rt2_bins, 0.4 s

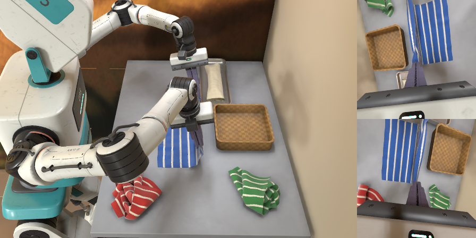R 503 -73 118, 23 14 -96, 97 -11 21, 2. L 530 170 117, 19 -19 -96, -97 10 -21, 2. Base. Camera 357 -829 938, 8 72 -68, 99 -10 0

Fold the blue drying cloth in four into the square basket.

0 112 129 124 128 124 128 255 111 130 124 127 121 128 253 128 128 128
